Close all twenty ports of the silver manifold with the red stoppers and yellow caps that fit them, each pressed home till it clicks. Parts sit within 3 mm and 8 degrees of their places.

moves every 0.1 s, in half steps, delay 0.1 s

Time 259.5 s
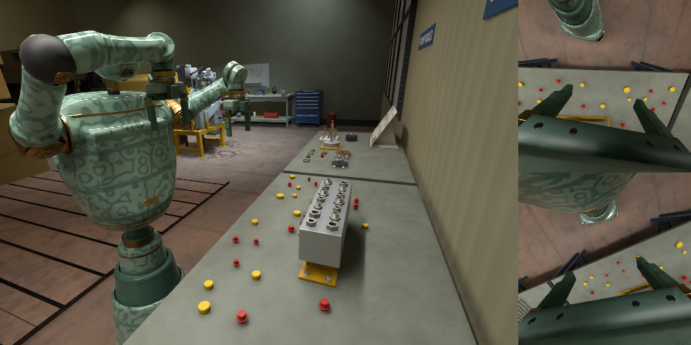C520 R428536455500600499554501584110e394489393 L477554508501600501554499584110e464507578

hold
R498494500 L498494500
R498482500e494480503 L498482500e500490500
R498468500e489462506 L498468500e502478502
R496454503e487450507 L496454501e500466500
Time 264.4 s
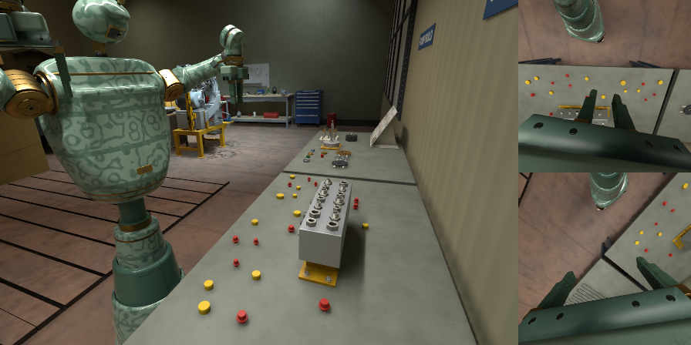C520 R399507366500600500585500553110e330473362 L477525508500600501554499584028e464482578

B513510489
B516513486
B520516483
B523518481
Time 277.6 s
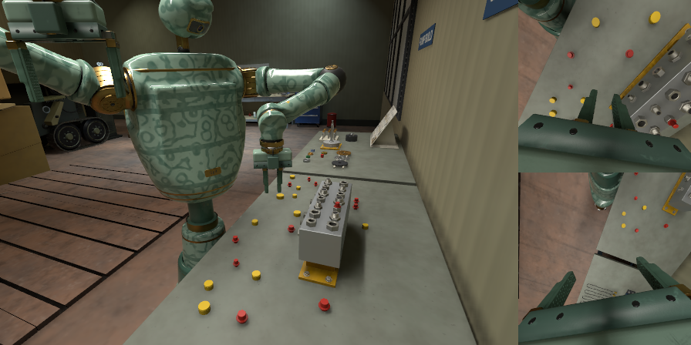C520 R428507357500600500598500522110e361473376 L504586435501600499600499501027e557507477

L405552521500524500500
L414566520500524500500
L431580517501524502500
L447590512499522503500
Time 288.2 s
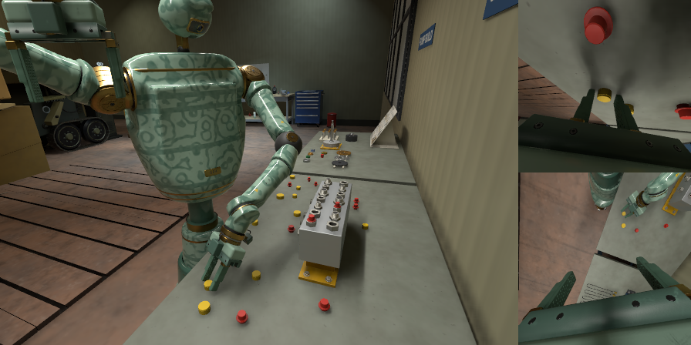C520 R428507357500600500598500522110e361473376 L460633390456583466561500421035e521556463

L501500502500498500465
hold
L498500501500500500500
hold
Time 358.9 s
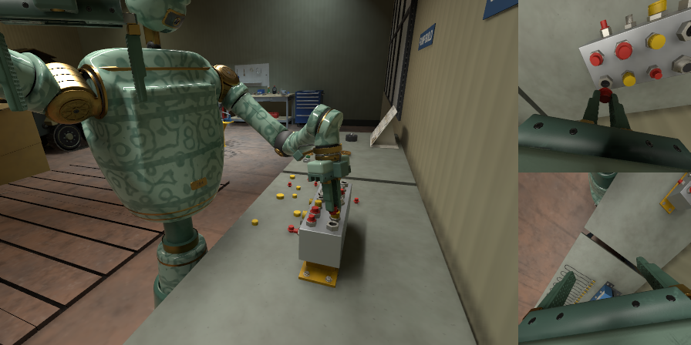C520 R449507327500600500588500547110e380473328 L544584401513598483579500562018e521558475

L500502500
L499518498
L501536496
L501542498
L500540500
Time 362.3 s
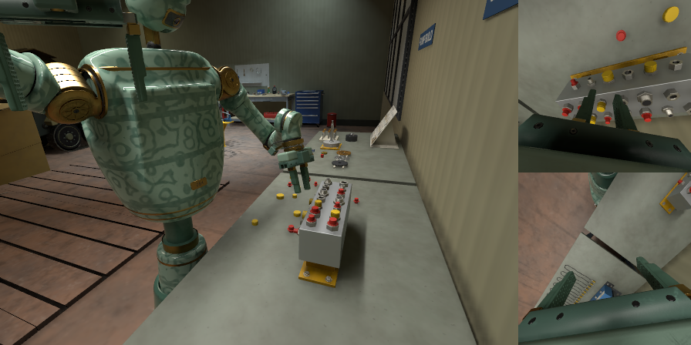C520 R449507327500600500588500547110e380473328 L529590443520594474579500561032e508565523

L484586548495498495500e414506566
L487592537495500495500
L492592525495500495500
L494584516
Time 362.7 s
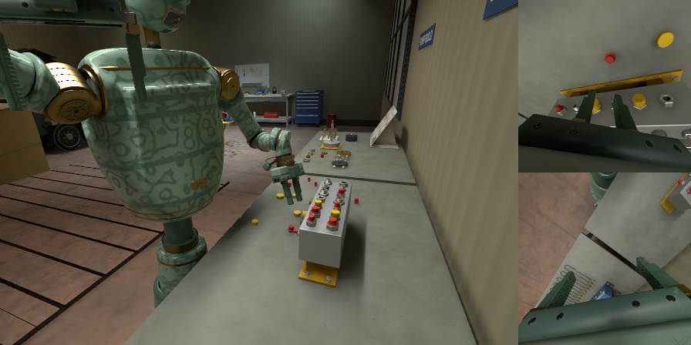C520 R449507327500600500588500547110e380473328 L526607453523593470579500561032e491566538

L496566509497498497500
L497546505497498497500
L498526501
hold
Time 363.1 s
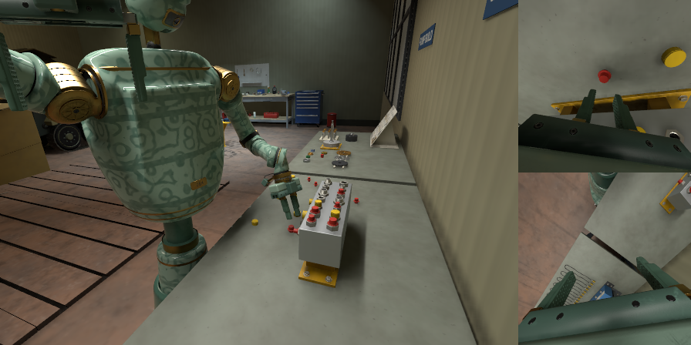C520 R449507327500600500588500547110e380473328 L525621456525591468579500562032e484566540

hold
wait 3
L502500499
hold
hold
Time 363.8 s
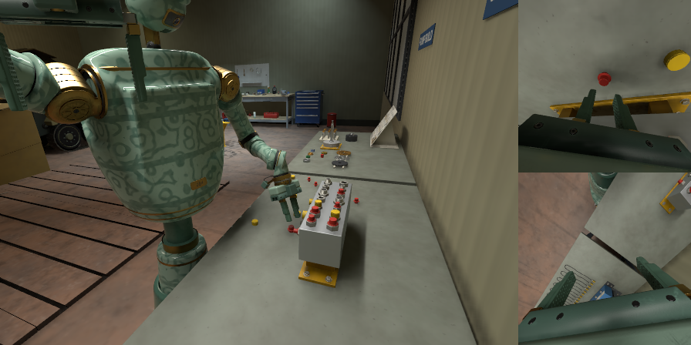C520 R449507327500600500588500547110e380473328 L525622456525591468579500562032e484567540

hold
L494514500
L487530499
L488534501
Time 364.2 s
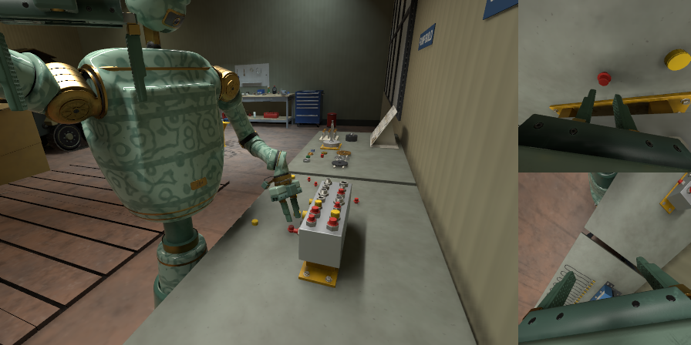C520 R449507327500600500588500547110e380473328 L524624456525591468579500562032e483567540

L496526501
L500518500
L500512500
L500506500
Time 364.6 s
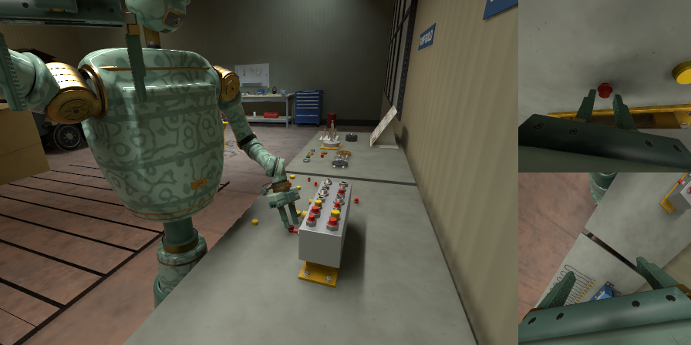C520 R449507327500600500588500547110e380473328 L523630456525591468579500562032e481568539

hold
L500500500
L500500500500500500468
hold
hold
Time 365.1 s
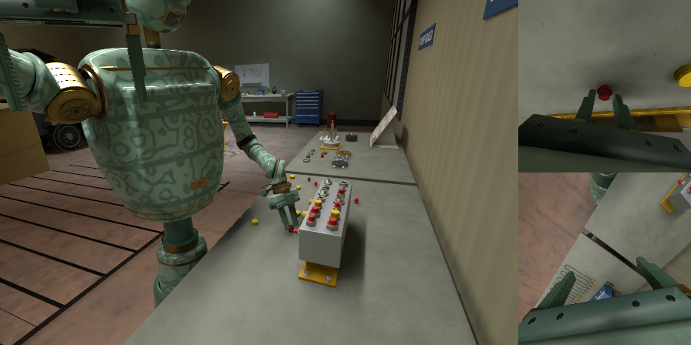C520 R449507327500600500588500547110e380473328 L523631455525591468579500562032e481569538

hold
L498496501
L498484501
L501468502
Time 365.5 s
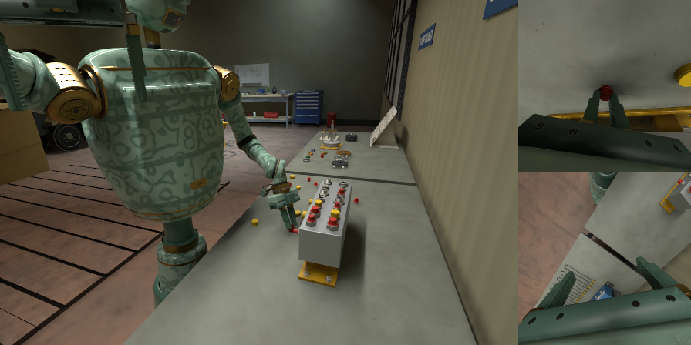C520 R449507327500600500588500547110e380473328 L523630455525591468579500562018e481569539

L502446501
L504426501
L509412502
L514402505
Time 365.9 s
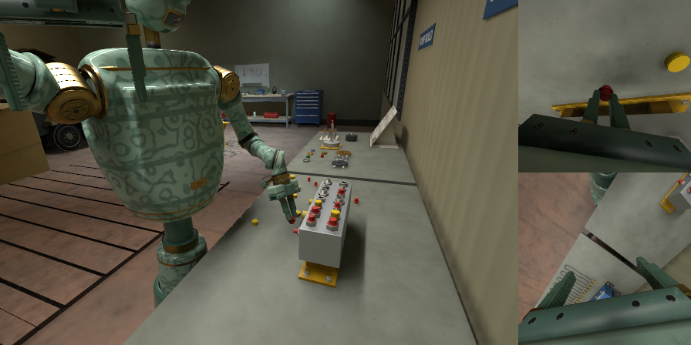C520 R449507327500600500588500547110e380473328 L523620456525591468579500562018e483566541

L519400508500502500500
L525400508
L536406511e562460506
L549412514e562454508
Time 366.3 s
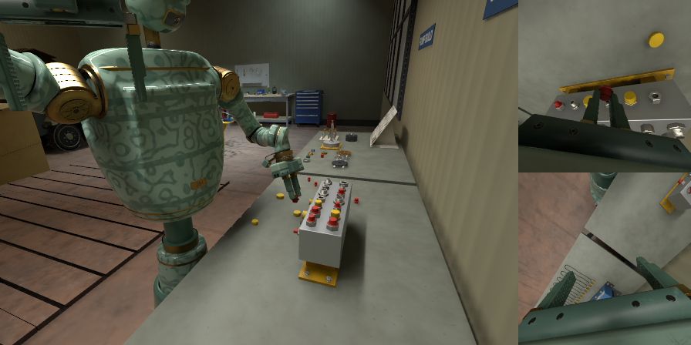C520 R449507327500600500588500547110e380473328 L527599457525591468579500562018e493560543

L563424519e556448510
L576436523e550448510
L585450525e537458507
L592462525e530470503
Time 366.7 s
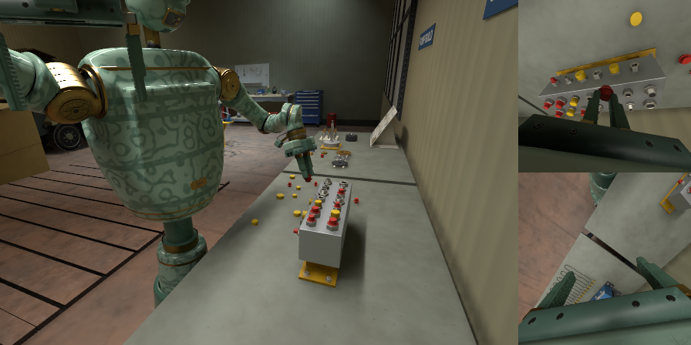C520 R449507327500600500588500547110e380473328 L540583461525591468579500562017e505550545

L596476528e524480496
L594488529e520492491
L588502528
L576516523499500498500
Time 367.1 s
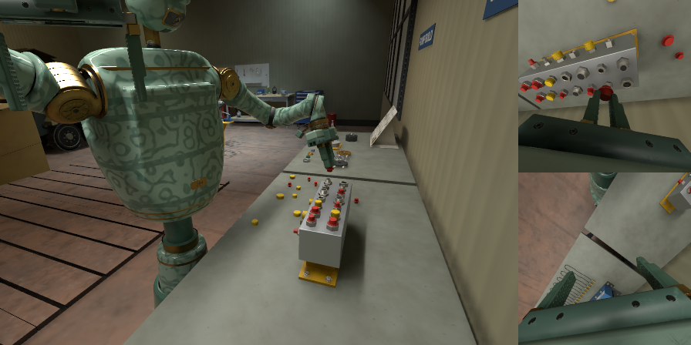C520 R449507327500600500588500547110e380473328 L560578466524592468579500561017e511545544

L554526517
L529530509
L511520503
L502508501
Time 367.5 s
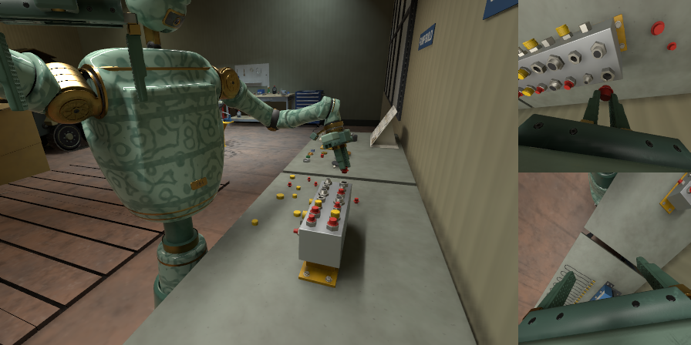C520 R449507327500600500588500547110e380473328 L572582470525591468579500561017e512547541

hold
hold
L498502499
L497518497
L495536495
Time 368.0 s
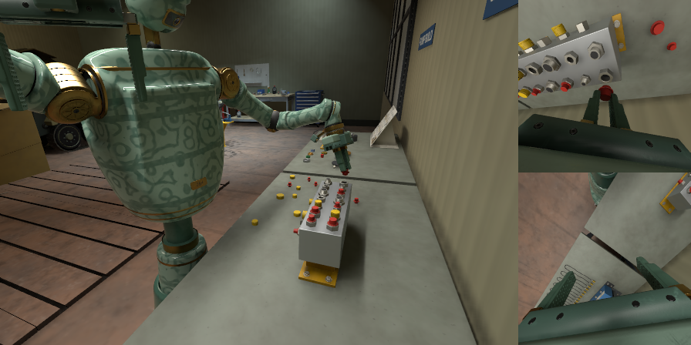C520 R449507327500600500588500547110e380473328 L573583470525591468579500561017e512548541

L495542497
L500538500
L500534500
L500532500
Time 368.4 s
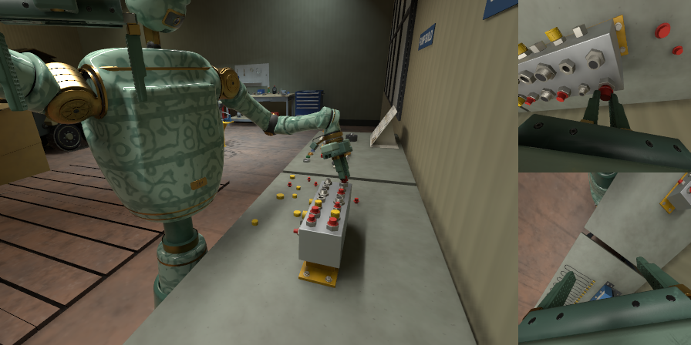C520 R449507327500600500588500547110e380473328 L572591469525591468579500561017e509552539

L499526502
L499528502
L500526500501500504500
hold
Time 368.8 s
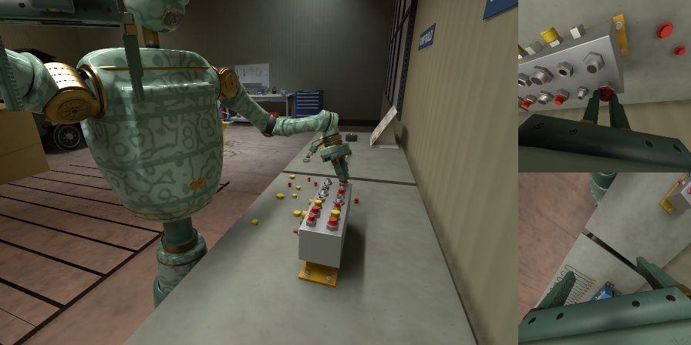C520 R448507327500600500588500547110e380473328 L572593469527591467579499561018e508553539

hold
hold
L502504499501500502500
L500506500501500504500
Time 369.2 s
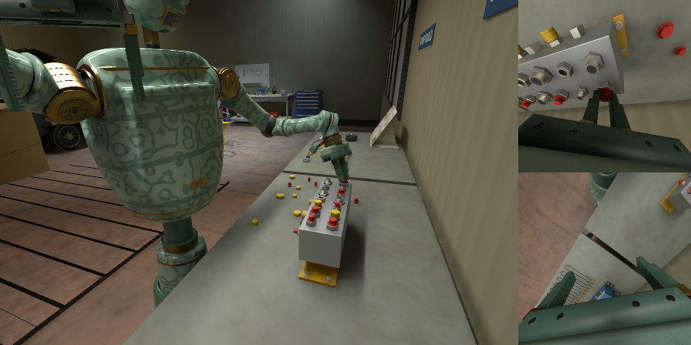C520 R448507327500600500588500547110e380473328 L572593469527591467579499561018e508554539

hold
L498504501501500502510
L500502500
hold
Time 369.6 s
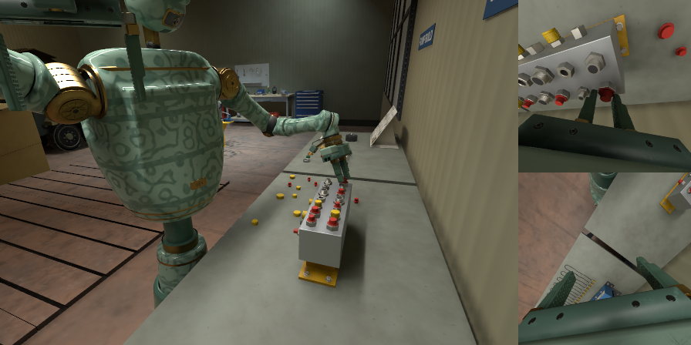C520 R449507327500600500588500547110e380473328 L572593469526591467579500561027e508553539

L502500501
L501496502501500502506
L500482500
L494466502500500500506
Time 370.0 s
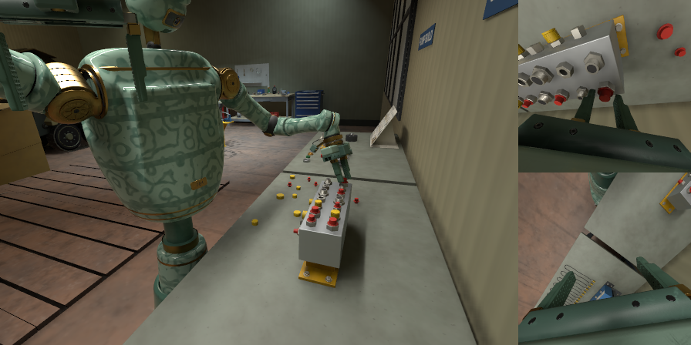C520 R449507327500600500588500547110e380473328 L572592470525591467579501561033e509553539

L475452509500504500500
L449448520500506500500e485466543
L421466531500510500500e457476555
L400494537500512500500e427496554
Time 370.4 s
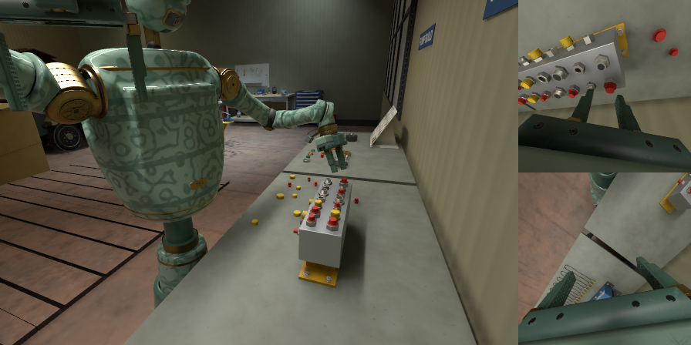C520 R449507327500600500588500547110e380473328 L565583472524591467581500559039e509547545

L394522538500512500500e406518543
L398544537502512499500e392532531
L412568534502512501500e390540513
L429586527501512502500e396544497
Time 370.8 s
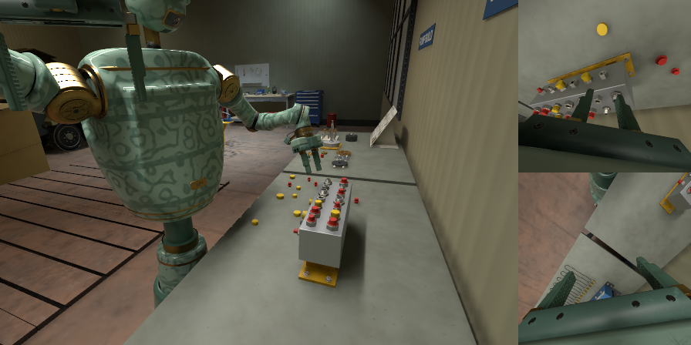C520 R449507327500600500588500547110e380473328 L544588480522591465586500552039e490550554

L449600520500512500500e409544485
L466608513500512500500e429540475
L479604508502510499500e451534472
L487596506502508499500e468530473
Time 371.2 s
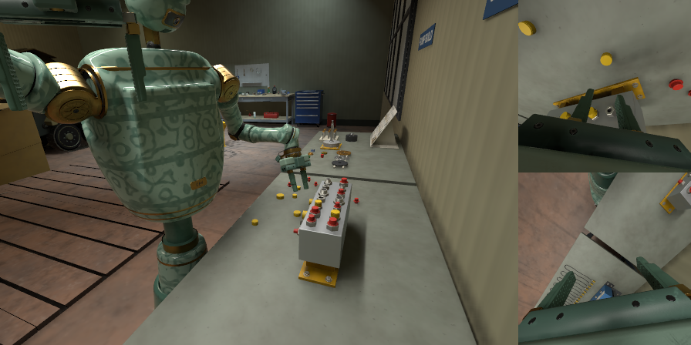C520 R449507327500600500588500547110e380473328 L534610483518591463590500544039e471559552

L491576504500508500500e482522478
L494552502
L498526501500502500500
hold
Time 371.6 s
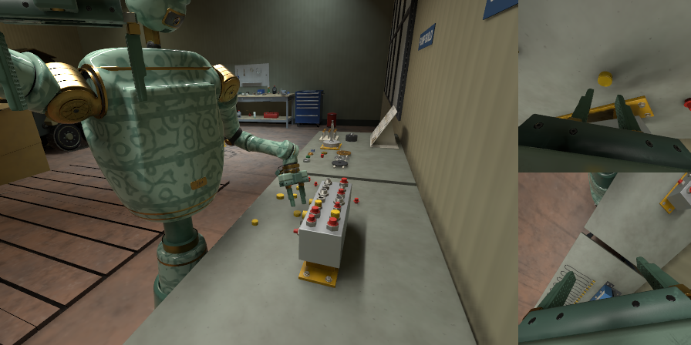C520 R449507327500600500588500547110e380473328 L532624484516591462592501539039e466564547

hold
hold
L497516503
L492532502
L494536502
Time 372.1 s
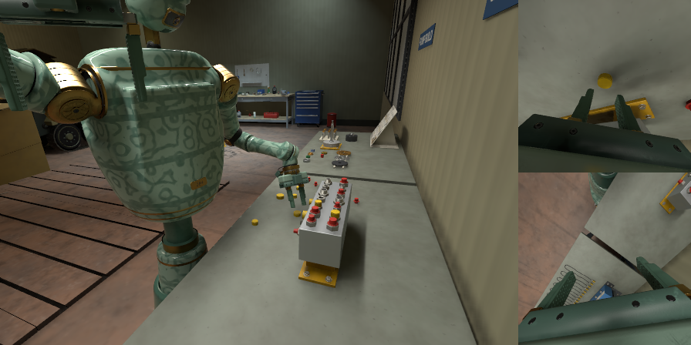C520 R449507327500600500588500547110e380473328 L532626484516591462592500539039e466564546

L498528501
L500520500
L500512500
L500506500
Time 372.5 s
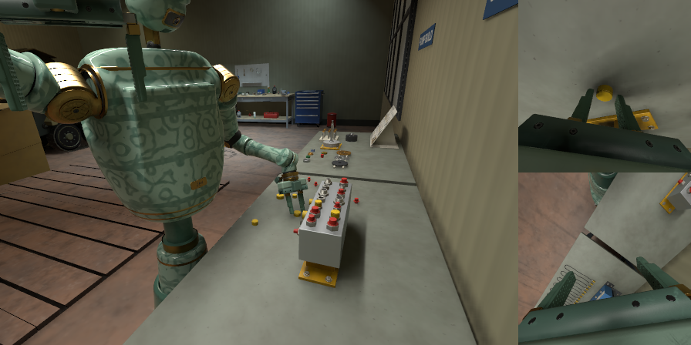C520 R449507327500600500588500547110e380473328 L532632484515591462592500539039e464566544

hold
hold
L500500500500498500461
hold
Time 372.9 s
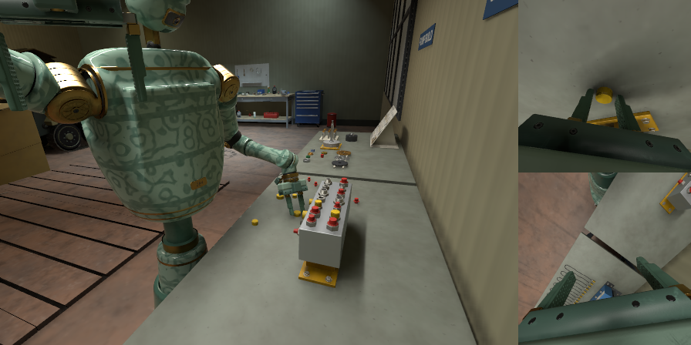C520 R449507327500600500588500547110e380473328 L532633484516591462592500539039e464566544

hold
hold
L500496500
L498484501
